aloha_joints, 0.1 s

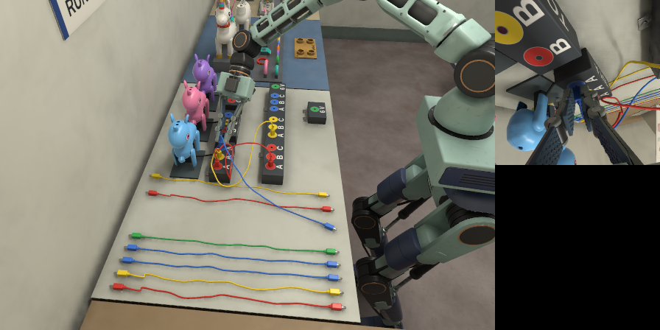R joints 36 67 33 73 17 53 69, 640 12 70, 12 69 -71, -99 17 0, 11. Torso joints 382. Base. Camera 419 800 749, 13 -70 -70, -98 -19 1
[0.633, 1.176, 0.577, 1.276, 0.291, 0.933, 1.204, 0.08, 0.382, 0.000, 0.000, 0.000]

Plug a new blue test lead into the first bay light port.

[0.620, 1.213, 0.565, 1.252, 0.286, 0.923, 1.194, 0.00, 0.381, 0.000, 0.000, 0.000]
